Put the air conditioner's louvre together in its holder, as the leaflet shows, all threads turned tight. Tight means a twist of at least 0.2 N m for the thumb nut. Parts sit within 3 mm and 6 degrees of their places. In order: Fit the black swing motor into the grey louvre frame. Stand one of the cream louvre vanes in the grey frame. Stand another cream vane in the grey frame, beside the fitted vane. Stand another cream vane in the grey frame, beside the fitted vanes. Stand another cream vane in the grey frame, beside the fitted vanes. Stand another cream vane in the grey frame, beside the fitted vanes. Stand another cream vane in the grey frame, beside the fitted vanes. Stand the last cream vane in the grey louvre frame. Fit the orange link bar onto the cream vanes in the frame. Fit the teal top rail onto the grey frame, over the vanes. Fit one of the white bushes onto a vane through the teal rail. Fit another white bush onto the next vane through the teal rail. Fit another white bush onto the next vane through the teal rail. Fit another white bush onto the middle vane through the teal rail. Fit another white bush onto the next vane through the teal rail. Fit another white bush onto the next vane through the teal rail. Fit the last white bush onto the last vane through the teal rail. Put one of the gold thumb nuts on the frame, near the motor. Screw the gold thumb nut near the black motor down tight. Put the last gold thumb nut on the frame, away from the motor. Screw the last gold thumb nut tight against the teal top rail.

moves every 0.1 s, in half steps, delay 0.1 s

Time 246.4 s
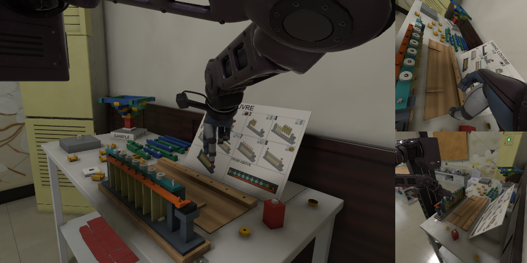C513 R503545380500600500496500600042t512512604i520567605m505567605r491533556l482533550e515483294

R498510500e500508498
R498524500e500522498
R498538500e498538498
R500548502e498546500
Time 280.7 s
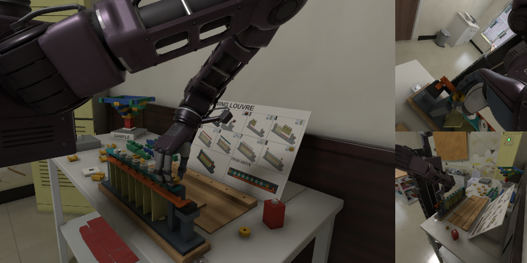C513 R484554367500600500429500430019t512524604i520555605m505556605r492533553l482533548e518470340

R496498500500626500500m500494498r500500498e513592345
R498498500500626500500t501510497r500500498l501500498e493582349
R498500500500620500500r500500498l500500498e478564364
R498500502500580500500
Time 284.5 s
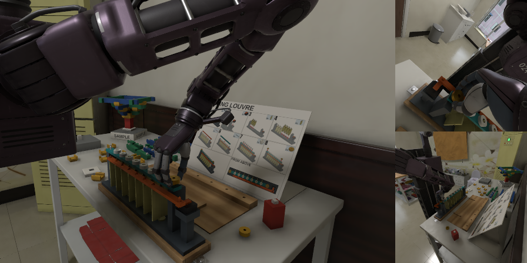C513 R483554367500600500422500438019t512524604i520556605m505554605r492534552l483534547e521475333

R498498500500626500500t504514496m500494498r500500498e493580351
R496498500500616500500r500500498l500500498
R496498500500576500500r500500498
R496498500500532500500
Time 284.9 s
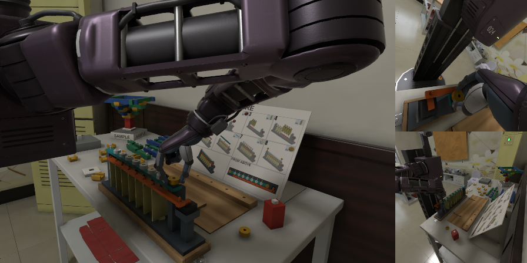C513 R483554367500600500402500518018t512524604i520555605m505554605r492534550l482534545e521490305

Rt503512497i499493498m500496498r500501498l500501499
R498500502500500500500t503509498i499494499m500497499
Ri499494498
Rt501505499i499497499m500499500
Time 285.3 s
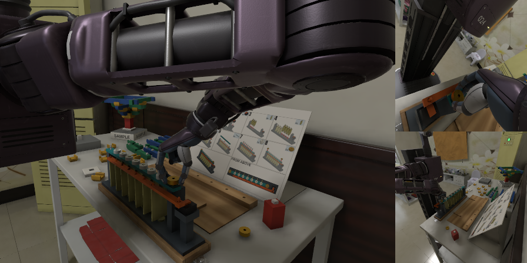C513 R483554367499600500405499532019t512523604i520555605m505554605r492534548l482534543e520491301

R498500502500496498500t500501500i500500499m500499500r500499501l500499500
R498500502500470498500t500498500i500502500m500502500
R498500502500424498500t500496500i500504500m500504500
R498500502500388500500m500504500e524484608
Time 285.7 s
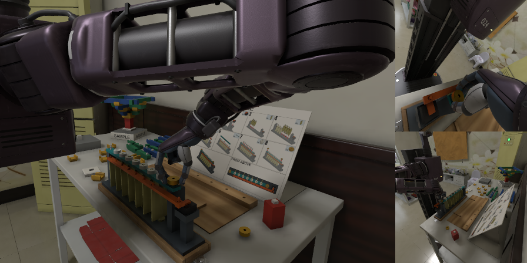C513 R483554367500600500402500519022t512522604i520557605m505556605r492533548l482533543e520491303

R498500502500372500500i500503500e519476623
R498498502500370500500m500502500r500500501l500500501e504452632
R496498502500370500500r500500502l500500502e484424641
R498498502500370500500r500501504l500501504e464408640
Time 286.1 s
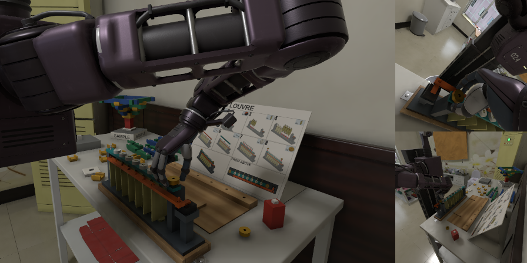C513 R483554367500600501421500439029t512519604i520561605m505559605r492533549l482533544e524486325

R498498500500370500500t501499500m500501500r500500503l501499504e444406633
R498498500500370498500r500499503e435418618
R498500498500370498500r499500503l501499502e434438600
R498500500498396500500
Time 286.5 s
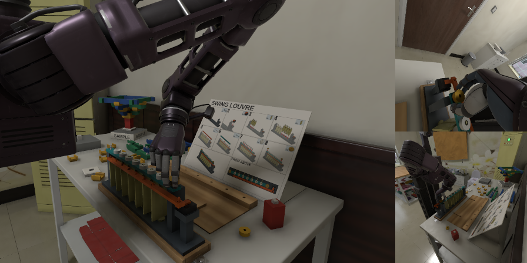C513 R483554367500600501498501400030t513518604i520561605m505560605r492533553l482532548e514468352

R498498500498444500500r500500501l500500501
Rr500500501l500500501
hold
hold
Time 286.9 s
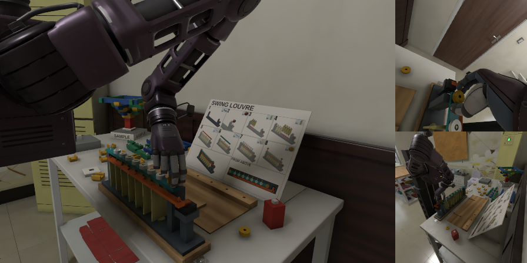C513 R483554367500600500534500406030t513518604i520561605m505561605r492533555l482532550e508464360

R496500502500502500500t500505500i500495500m500495500
R496500502500506500500
R498500500500512500500i500495500m500495500
R498500500500524500500t500504500i499495500m501500500e505498488
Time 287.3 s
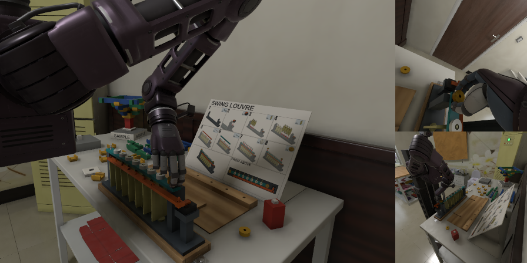C513 R483554367500600500531500405023t513522604i520557605m505557605r492533555l482532550e509464360

R498500500500560500500t500499500i499495500
R498500502500596500500t500501500i500499500m500499500e527510449
R498500502500620500500t500507498i499497499m499494498
R498500502500626500500t501513497i499494498m499492498r500500498l500500498
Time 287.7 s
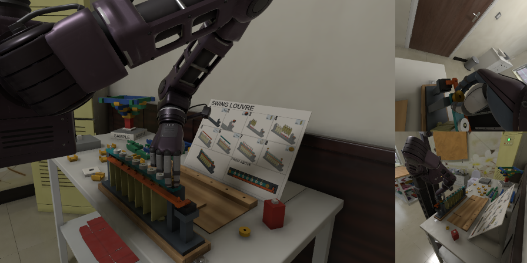C513 R483554367500600500485500401022t513522605i520555606m505558606r492533555l482532550e512465354

R496500502500626500500t502515496i499493498m500491497l501500498e549550387
R496498502500624500500i499492497m500490496r500500497e550580361
R496498502500624500500t500514495l501500498e539602342
R498500502500626500500r500500498e515596345
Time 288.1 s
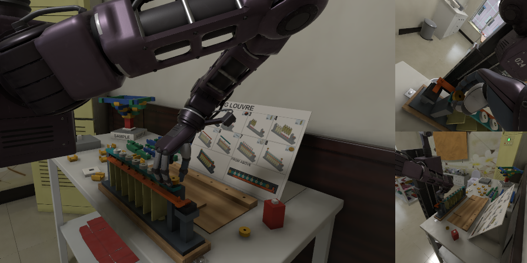C513 R483554367500600500415500447019t514524604i520554605m505556605r492533553l483532548e521474334

R496498502500626500500m500492497r500500498l500500498e493584349
R496498502500618500500r500500498l500500498
R498498502500578500500
Ri499494498r500500498l500501498
